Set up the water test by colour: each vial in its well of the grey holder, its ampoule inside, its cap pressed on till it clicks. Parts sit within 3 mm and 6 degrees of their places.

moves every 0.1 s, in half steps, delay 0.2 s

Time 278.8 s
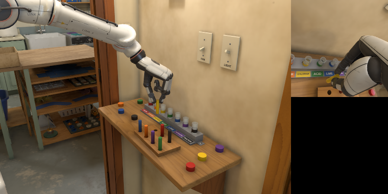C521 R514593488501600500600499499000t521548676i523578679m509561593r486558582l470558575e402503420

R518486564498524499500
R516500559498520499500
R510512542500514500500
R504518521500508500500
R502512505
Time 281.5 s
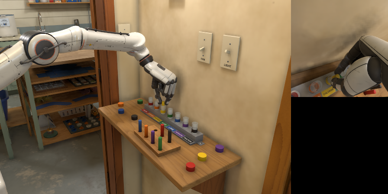C521 R521606509499600500596501470002t521548676i523578679m509564590r486560580l469560573e415532441

hold
hold
Rt502510497i501489496
Rt501505498i501495498
R499500497t500499500i500501500
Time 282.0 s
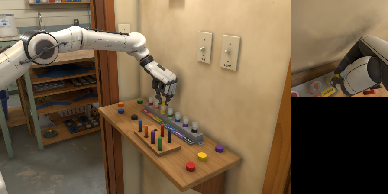C521 R521607509499600500596501470001t522549677i523578679m509564589r485561579l469560572e415532441

hold
R499498497t500498500i500501500
R499494497t500498500i500502500
R499490497t500497500i499503500
R499482497t500493500i498512500m500501504r500499502l500500503
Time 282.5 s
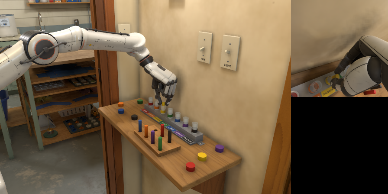C521 R521607509499600500596501470005t522546677i523580679m509564589r485561579l469560572e415532441

R495472491t500488500i498517500m500498509r500497509l501497507
R486458468i499514499m500499506r500498506l502495507
R473454441t500495500i500506499m499498509r500499504l501497507
R465464420t500501500i500501499m499499507r501498505l500500504
R459480408500500500500m499499507l500501504
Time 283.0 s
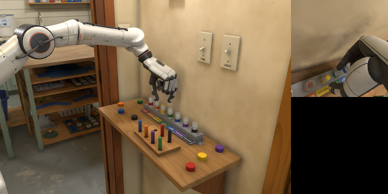C521 R519600504499600500596501471024t522534677i522597679m509563597r486558586l470556579e413527439

R458492401r500498504l501500502
R454498400498500499500r500500503
R454506400m500501501l501499501
R455512402r500501502
R464522417
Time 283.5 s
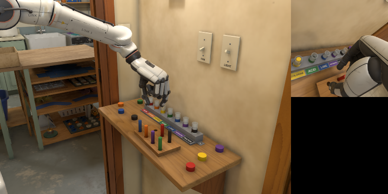C521 R509596482500600501596500471022t522536677i522597678m509561604r486556592l470556584e400503421

R471530435m500500501
R482530460
R492524479
R496512494
hold
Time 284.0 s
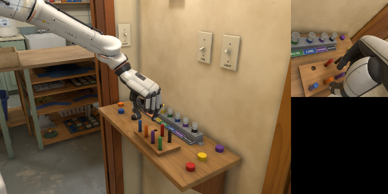C521 R501603462500600500596500471022t522536677i522597678m509562605r486557594l470555584e392495411

hold
hold
hold
hold
R499510497
R499520497
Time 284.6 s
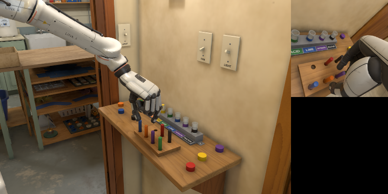C521 R500604462500600500596500471022t522536677i522597678m509562605r486557594l470555584e392495411

R501528498
R499530497
R499526497
R498514499501502498500
hold
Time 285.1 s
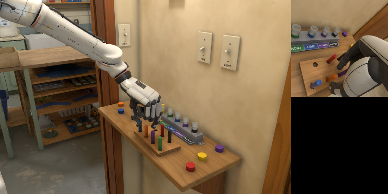C521 R500611461500600499596500471022t522536677i522597678m509562605r486557594l470555584e394496412

hold
R499498497
hold
Rt499504500i499498500
Rt499506500i499495500
hold
Rt500505500i500494500
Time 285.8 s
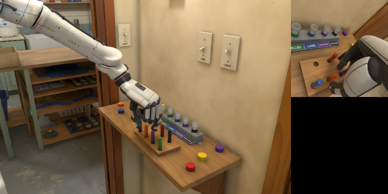C521 R500612461500600500595500470020t521538677i521597678m509561605r486557594l470555584e395497413

Rt500505500i500494500
Rt500505500i500494500
Rt500505500i501494500
Rt500505500i501494500
Rt500505500i501494500
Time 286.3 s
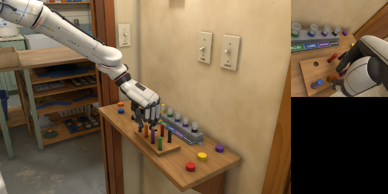C521 R501612461500600500595500470008t521545677i522589678m509562605r486557594l470555584e395497413

Rt500505500i501494500
Rt500503500i500496500
Rt500504498i500496498m500500499r500501499
Rt501508497i501492497m500500496r500501497l500501497
Rt501511496i502490496m500499495r500500496l501500496
Rm500500495r500500496l501501496
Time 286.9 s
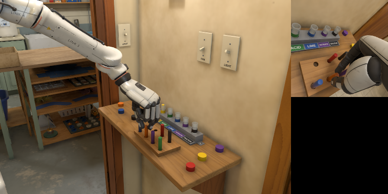C521 R501612461500600500595500470000t521550677i522582679m509562605r486557594l470555584e395497413

R498486499m500500495r499500496l501501496
R500472500m500500496r499500496l501501496
R502454510m500500496r500501496l500501497
R504442526m500500496r500501496l500501497
R509440550
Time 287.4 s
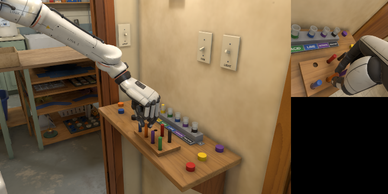C521 R501610462500600500595499470000t521551676i523581678m509562598r486557587l470557578e394496412

R515446572m500500496r500501496l500501497
R516458583m500500496l500501497
R517466588
R519472589500498500500m500501497r499502498l500501498
R520472591
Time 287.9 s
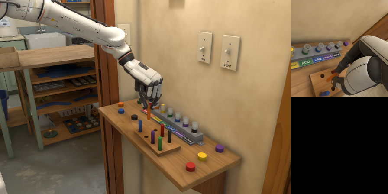C521 R503596474500600500595500470000t521552676i523581678m509562593r486558582l469558574e396499418

R520474591
R519476589
R517480581
R516484574
R515494565
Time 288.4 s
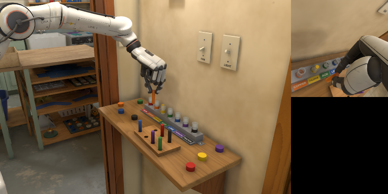C521 R509588502500600499595500470000t521552676i523581678m509563589r486560580l469560572e405513433

R513508556
R510516542
R507516520
R502512505
hold
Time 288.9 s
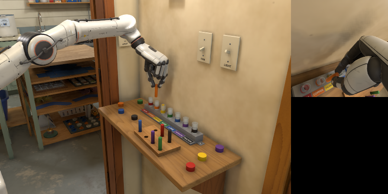C521 R512588518500600499595500470000t521552676i523581678m509563589r486560580l469560572e412535447

R501498498
hold
hold
R499506497501500498500
R499514497500500496500
